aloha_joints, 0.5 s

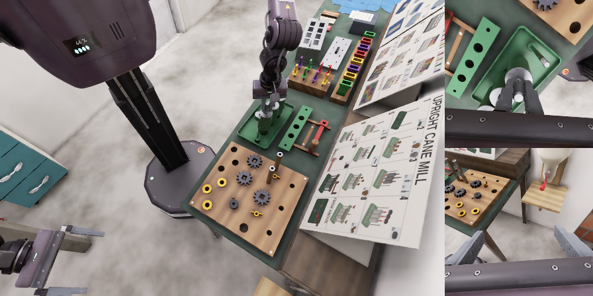R joints 52 87 -90 106 -10 23 55, 462 -282 213, 47 67 -57, 82 -57 0, 110. L joints 74 92 -109 120 -58 -17 77, 285 397 140, 0 1 -100, -57 -82 -1, 16. Torso joints 829. Base. Camera 680 18 766, -47 20 -86, 53 84 -9
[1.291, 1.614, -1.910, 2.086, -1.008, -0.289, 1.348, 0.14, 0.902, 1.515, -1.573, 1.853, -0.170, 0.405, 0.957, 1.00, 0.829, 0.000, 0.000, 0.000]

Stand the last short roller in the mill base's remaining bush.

[1.282, 1.606, -1.911, 2.079, -1.000, -0.291, 1.349, 0.06, 0.901, 1.515, -1.574, 1.852, -0.168, 0.406, 0.957, 1.00, 0.829, 0.000, 0.000, 0.000]
